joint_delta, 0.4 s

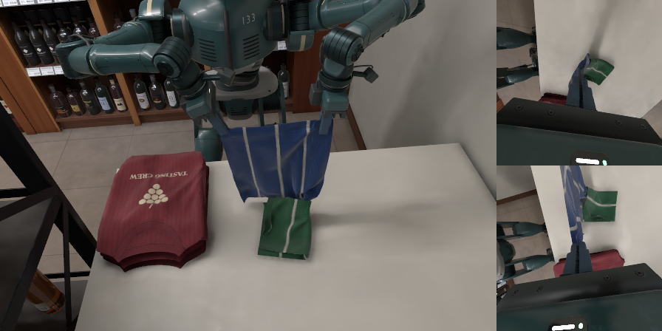R joints 106 26 -85 88 -66 83 -26, 468 -19 1107, -1 36 -93, 100 2 0, 3. L joints 125 45 -113 94 -62 88 134, 472 219 1089, 0 -9 -100, 100 -1 1, 3. Torso joints 376. Base. Camera 1121 51 1678, -68 -2 -73, 4 100 -6

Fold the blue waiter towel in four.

R509521499556507489533497 L532523483555511493524498 T499 B522501499
